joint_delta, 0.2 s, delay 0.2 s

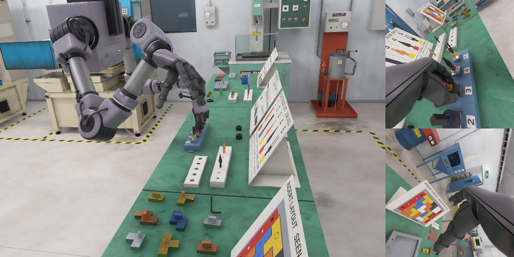R joints 25 32 122 -7 -104 -1, 483 -506 443, 3 -57 -82, 95 -23 19, 96, tips 15 -12 123, 26 105 124, 5 106 125, -16 106 122, -40 102 103. L joints -9 22 112 52 -79 -56, 371 272 68, 0 1 -100, -44 90 1, 28, tips 15 -27 125, 23 -70 126, 5 -70 126, -12 -42 56, -28 -39 51. Torso joints 613. Base. Camera 670 -1210 666, -20 90 -38, 98 19 -6

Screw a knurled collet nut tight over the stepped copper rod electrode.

R500501500500500500500 L409353565130659919507t500504500i500494500m500494500r500500500l500500500 B500500500
